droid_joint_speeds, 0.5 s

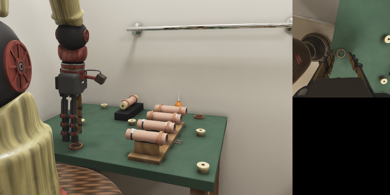R joints 1 9 28 115 10 27 -93, 468 12 53, 1 8 -100, 99 -14 0, 50. Torso joints 152. Camera -233 -183 336, 97 -3 -26, -4 -100 -2

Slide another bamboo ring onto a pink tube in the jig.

[0.00, 0.00, 0.00, 0.00, 0.00, 0.00, 0.00, 0.62, 0.000]
